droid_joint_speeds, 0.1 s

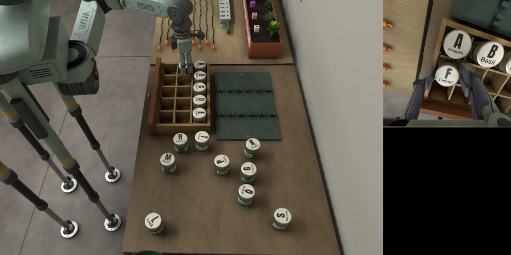R joints -82 100 77 122 74 95 -46, 600 128 78, 0 -1 -100, 7 -100 1, 57. Torso joints 562. Base. Camera 481 -780 930, 8 57 -82, 98 -19 -3

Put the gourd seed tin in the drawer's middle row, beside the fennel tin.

[0.11, 0.00, -0.28, -0.08, -0.15, 0.25, 0.08, 0.53, 0.000, 0.000, 0.000, 0.00]
